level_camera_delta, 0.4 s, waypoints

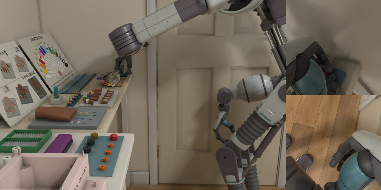R 483 758 1664, 58 77 -25, -72 63 29, 37, tips 21 29 153, 30 87 155, 6 87 154. L -124 415 1862, -3 100 2, 73 3 -69, 13, tips 24 -34 133, 26 -82 136, 9 -55 92. Base. Camera 1204, -1 28 96, 100 2 0

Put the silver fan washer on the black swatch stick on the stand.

R500500500500500500499t500500500i500500499m500500500 L500500500500500500494t500496501i501505500m500500500 B500500500
